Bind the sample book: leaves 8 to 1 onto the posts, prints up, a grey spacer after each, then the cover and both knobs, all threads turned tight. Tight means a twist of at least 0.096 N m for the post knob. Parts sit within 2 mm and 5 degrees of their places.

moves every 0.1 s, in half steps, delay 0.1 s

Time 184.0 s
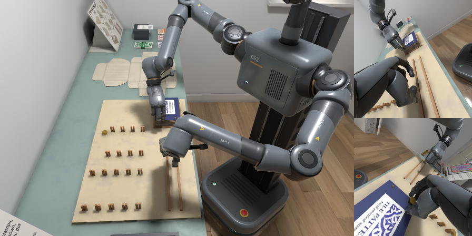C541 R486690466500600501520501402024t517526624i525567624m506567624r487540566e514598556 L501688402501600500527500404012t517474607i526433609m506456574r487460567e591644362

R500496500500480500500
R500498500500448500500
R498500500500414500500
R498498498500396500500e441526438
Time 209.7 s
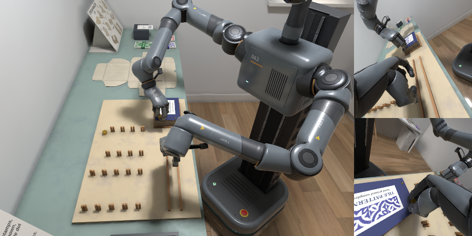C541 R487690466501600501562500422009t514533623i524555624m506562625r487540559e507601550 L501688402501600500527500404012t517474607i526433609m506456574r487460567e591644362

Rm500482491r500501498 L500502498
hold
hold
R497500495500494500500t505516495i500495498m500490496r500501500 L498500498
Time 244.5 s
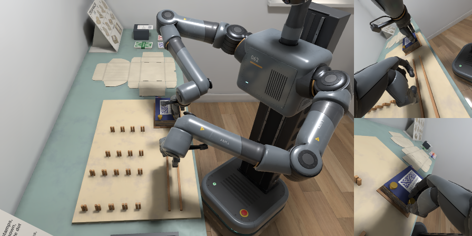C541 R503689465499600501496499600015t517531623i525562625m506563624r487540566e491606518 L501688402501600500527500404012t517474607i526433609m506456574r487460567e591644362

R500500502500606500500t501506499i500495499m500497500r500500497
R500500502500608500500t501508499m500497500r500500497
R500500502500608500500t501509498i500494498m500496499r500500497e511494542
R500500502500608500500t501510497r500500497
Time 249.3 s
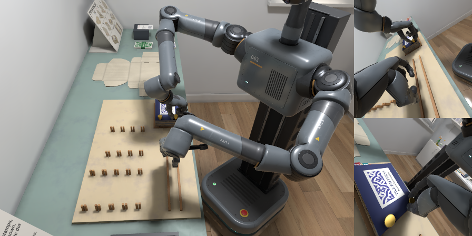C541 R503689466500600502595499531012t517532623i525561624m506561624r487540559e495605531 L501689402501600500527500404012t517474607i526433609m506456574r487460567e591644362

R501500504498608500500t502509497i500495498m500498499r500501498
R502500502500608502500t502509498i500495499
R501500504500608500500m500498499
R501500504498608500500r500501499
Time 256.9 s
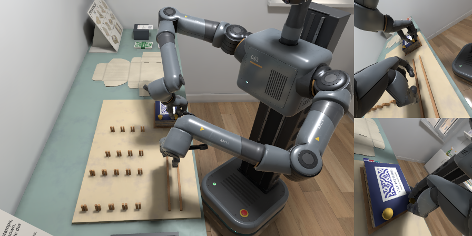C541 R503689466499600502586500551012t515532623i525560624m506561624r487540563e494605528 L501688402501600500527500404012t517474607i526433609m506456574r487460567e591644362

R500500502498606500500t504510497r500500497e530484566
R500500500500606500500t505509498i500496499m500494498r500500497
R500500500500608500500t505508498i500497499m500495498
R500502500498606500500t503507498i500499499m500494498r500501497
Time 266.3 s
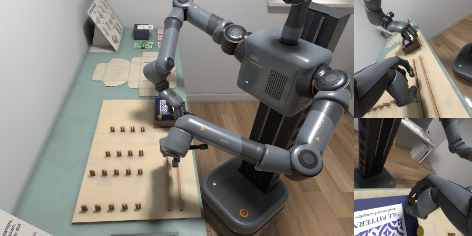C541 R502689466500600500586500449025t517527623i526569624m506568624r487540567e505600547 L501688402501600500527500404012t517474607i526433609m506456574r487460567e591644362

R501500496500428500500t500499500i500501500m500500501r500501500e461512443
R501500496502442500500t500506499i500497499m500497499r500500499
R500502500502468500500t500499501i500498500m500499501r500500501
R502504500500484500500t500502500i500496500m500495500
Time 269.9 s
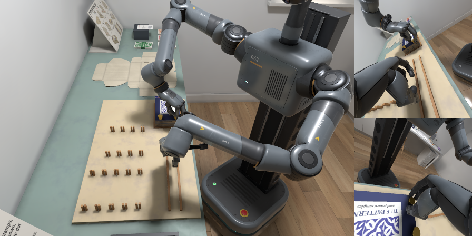C541 R503689466501600500596499473025t517526623i525567625m506567624r487540566e502601543 L501689402501600500527500404012t517474607i526433609m506456574r487460567e591644362

R500502498500452500500t500503500i500495500m500496500
R502504498500476500500
R500502500502488502500t500503500m500496500
R500500500502492502500t500503501i500501500m500496501
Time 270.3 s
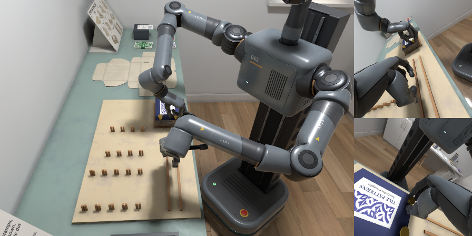C541 R503690466500600501600500498018t517529623i525564625m506563624r487540566e499603538 L501688402501600500527500404012t517474607i526433609m506456574r487460567e591644362

R500500500500498500500m500496501
R500500500500506500500t500504500m500495500
R500500502500510500500t500506500m500500499
R500500502500516500500t500502500i500499500m500498499
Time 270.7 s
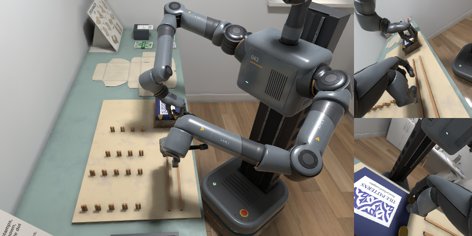C541 R503690466500600501600500495015t516532624i525565625m506561625r487540566e499603538 L501688402501600500527500404012t517474607i526433609m506456574r487460567e591644362

R500500502500548500500t501510497i500494498m500493497r500500499
R502500502500586500500t503519493i499489497m500487495r500500497
R502500502500604500500t504526488i499486495m500485493
R503500505500602500500t505527488i499486495r500500497
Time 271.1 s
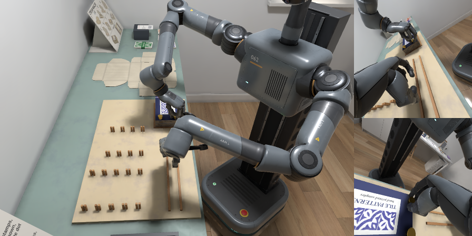C541 R503690466500600501588501453010t515534623i525564624m506558624r487540565e507600549 L501689402501600500527500404012t517474607i526433609m506456574r487460567e591644362

R504498503498568500500t508526489r500500497
Ri499486495m500490495r500500497
Rt511525490m500491496r500500497
hold
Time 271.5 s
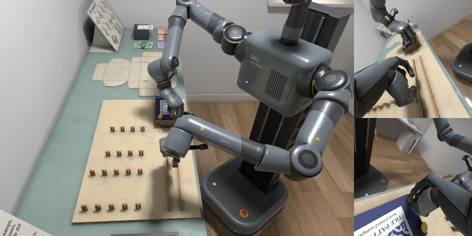C541 R502690466500600500563500422006t512536622i525563624m506553622r487540561e512598554 L501689402501600500527500404012t517474607i526433609m506456574r487460567e591644362

R504498503500502500500t511525489i499485495m500495498r500501497
R504498503500498500500t506513496i499492498m500498499r500500499
R504498503500490500500t499500500i500499500m500500499r500500501
R504498501500484500500t500499500i500501500m500501500
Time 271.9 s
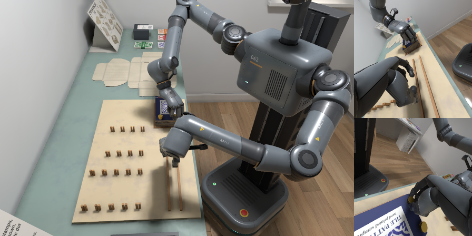C541 R502690466500600500565500424007t512535623i525564625m506554623r487540559e512598554 L501689402501600500527500404012t517474607i526433609m506456574r487460567e591644362

R504498501502482500500t500499500i500501500m500501500
R504498503502482500500t501498500i500502500m500502500
R504498503500482498500t500498500i500502500m500503500e488496486
R506498501500486498500t502492500i501507499m500513501r500500503
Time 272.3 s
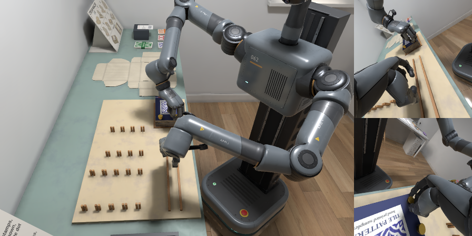C541 R502690466500600501573501432011t512533623i525567625m506555622r487540560e509599551 L501689402501600500527500404012t517474607i526433609m506456574r487460567e591644362

R506498503500492500500t503492501i501507500m500516502r500500505
Rt504494500i500504500m500515501r500500505
Rt503497501i500499501m500504501
Ri500496500m500499500r500500502
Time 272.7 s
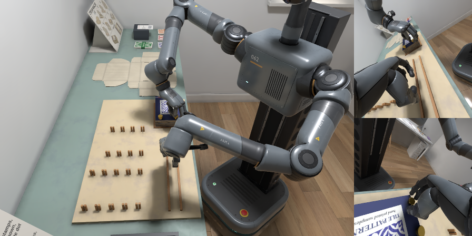C541 R503689467500600501577500436031t516525623i526573625m506572624r487540565e509598551 L501688402501600500527500404012t517474607i526433609m506456574r487460567e591644362

hold
R500500498m500498500
R499500496
hold
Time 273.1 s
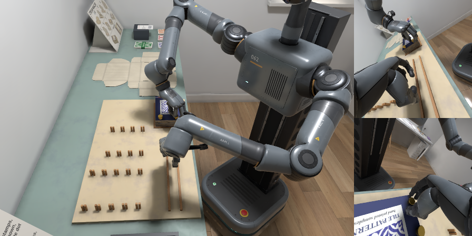C541 R503689466500600501577500436028t516524624i526569625m506569624r487540566e509598551 L501688402501600500527500404012t517474607i526433609m506456574r487460567e591644362

R500498500
hold
hold
R500500502500492500500t500502499i500498500m500499500
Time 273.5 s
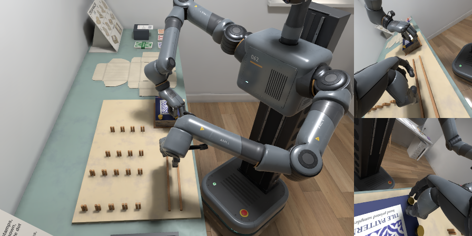C541 R503689466500600501577500436028t517524624i526569625m506569624r487540566e509598551 L501688402501600500527500404012t517474607i526433609m506456574r487460567e591644362

R500500502500478500500t501505499
R500500502500444500500t500501500
R498500500500412500500t500503500m500499500
R498500498500396500500t500498500
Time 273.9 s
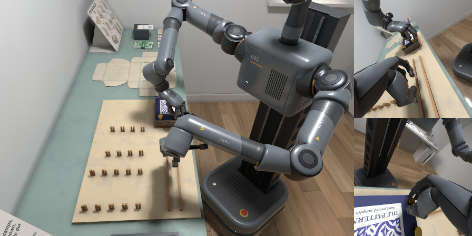C541 R503689467500600500592500462024t517527623i525568625m506568624r487540566e503601544 L501688402501600500527500404012t517474607i526433609m506456574r487460567e591644362

R501500496502392500500t500499500e454516421
R500500498502392500500
R500500498502392500500
R500500498500392500500
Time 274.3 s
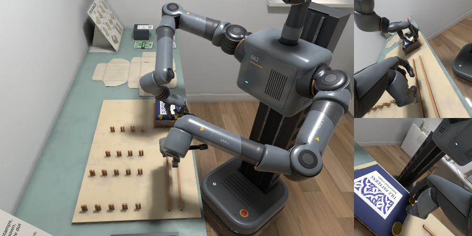C541 R503689466501600501587499550024t517526623i525568625m506567624r487540566e494605528 L501688402501600500527500404012t517474607i526433609m506456574r487460567e591644362

R500500498500398502500t500502500i500498500m500498500e484508449
R502500498502430502500t500505500i500495500m500496500
R502500500502466502500m500496500
R500500502500494500500t500504500i500495500m500496500
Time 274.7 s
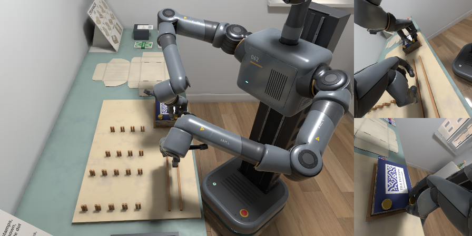C541 R503689466500600501551499586018t517529623i525565625m506564624r487540566e492606521 L501688402501600500527500404012t517474607i526433609m506456574r487460567e591644362

R500500500500516500500t500501500i500499500m500500499
R500500500500550500500t500505498i500498499m500499499r500500499
R498502500500580500500t501510497i500496498m500496498r500500497e511490534
R500502502500592500500t501507498m500497499
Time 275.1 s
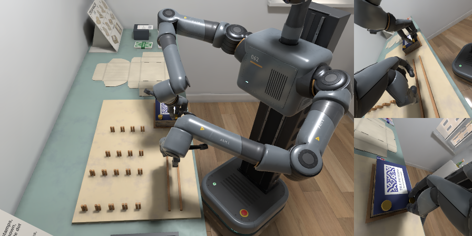C541 R503689466500600501570499571014t517533623i525563625m506563624r487540566e493605525 L501689402501600500527500404012t517474607i526433609m506456574r487460567e591644362

R500500502500594500500t502506498m500496499r500500497
R500500500500594500500t502505499r500500497
R500500500500588500500m500497499r500500497
R500500500498554500500m500496498r500500497
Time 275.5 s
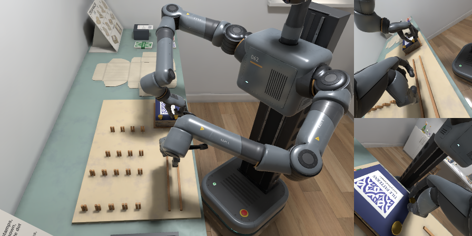C541 R503689467500600502600500501013t516533623i525562624m506563624r487540561e499603538 L501688402501600500527500404012t517474607i526433609m506456574r487460567e591644362

R500500498498518500500t503507498m500496498r500500497
Rt503506498
Rt502508498r500501498
Rt502509497i500496499m500495498
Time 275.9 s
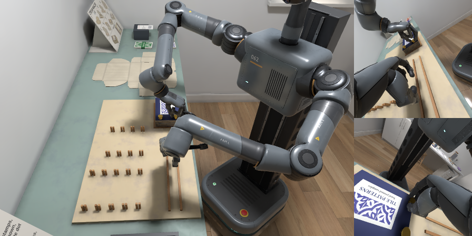C541 R503689466500600501600500492013t517533623i525562624m506563623r487541558e500603539 L501688402501600500527500404012t517474607i526433609m506456574r487460567e591644362

R500500498500500500500t502512496i500494498m500494498r500501499
R500500500500502500500t503520492i499490497m500490496r500502499
R500500500500504500500t504522491i499488496m500489495
R500500498500504500500t504523491i499487496m500488495
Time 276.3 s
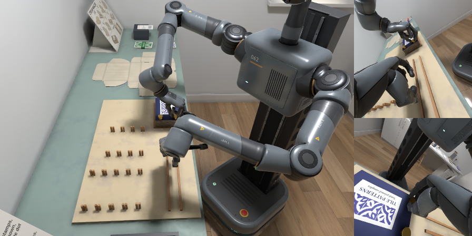C541 R503689467500600501599500490011t517535622i525562624m506562623r486543556e500603540 L501688402501600500527500404012t517474607i526433609m506456574r487460567e591644362

R500500498500508500500
R500500498500530500500i499488496 L500500500
R500500500500554500500
R502500500500570500500
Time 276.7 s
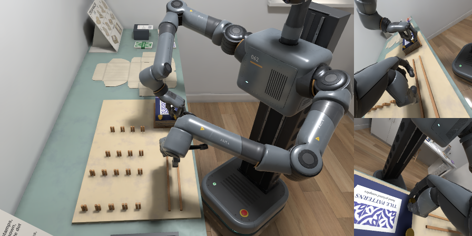C541 R503689467501600501595500468010t514534622i525561624m506562623r486543556e503602544 L501688402501600500527500404012t517474607i526433609m506456574r487460567e591644362

R500500500500580502500
R500500500500582502500t509524491i499491497
R498500498498576500500
R497500495498550500500t511523491m500485494
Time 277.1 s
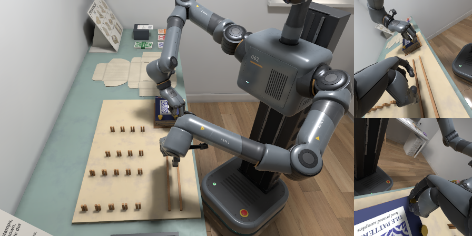C541 R504689467501600501557500418008t516535622i524556623m506564624r486543556e513598555 L501688402501600500527500404012t517474607i526433609m506456574r487460567e591644363

Rt508524490i499493498m500482493
hold
Rt501522491m500482492
Rt499517493m500484493
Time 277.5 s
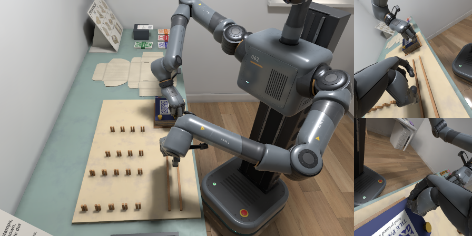C541 R504689467501600501554500416003t522539622i524554623m506563624r486543556e515597557 L501688402501600500527500404012t517474607i526433609m506456574r487460567e591644363

R490500496500496502500t499507498i500499500m500493498
R490500496500490502500t500499500i500501500m500501500 L498502498
R490500496500486502500t500499500i500501500m500501500
R490500496500482502500t499499500i500502500m500502500
R492500497500480502500t499498500i500502500m500502500
